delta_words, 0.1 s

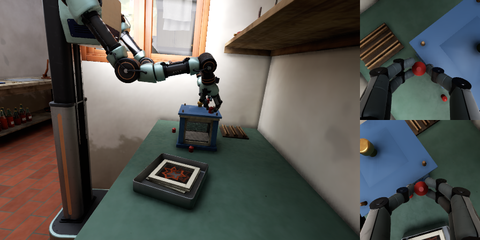R 165 194 894, 24 88 41, 81 5 -58, 16, tips 0 -17 145, 12 17 146, -12 17 146. L 186 198 1157, 32 90 -30, -72 2 -69, 17, tips 0 17 145, 12 -17 146, -12 -17 146. Base. Camera 437, 2 28 96, 100 -7 0

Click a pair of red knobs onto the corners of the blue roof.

R right 24 up 7 away 15 tipnear 2 ccw 4 tipright 1 close 15t500510496i500491497m500493497 L right 14 up 10 near 21 tipnear 1 ccw 1 close 15t500491497i500507498m500508497 B500500500
